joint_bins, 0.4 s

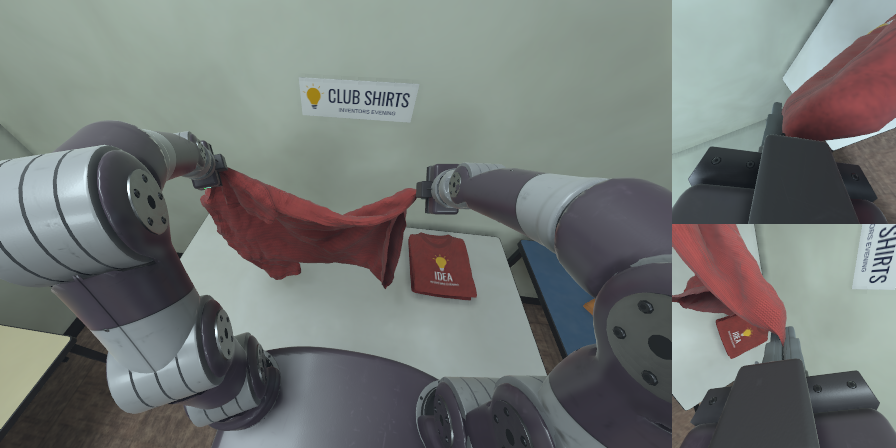R joints -7 -6 6 122 2 13 -92, 482 -132 688, 70 10 -71, 70 10 71, 6. L joints 26 0 8 112 0 14 -89, 479 396 685, 63 31 -71, -63 -33 -70, 8. Torso joints 979. Base. Camera 18 12 1091, 64 9 -77, 15 -99 0

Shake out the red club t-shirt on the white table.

134 127 129 128 147 129 106 11 133 130 128 125 142 129 111 16 128 128 128 128
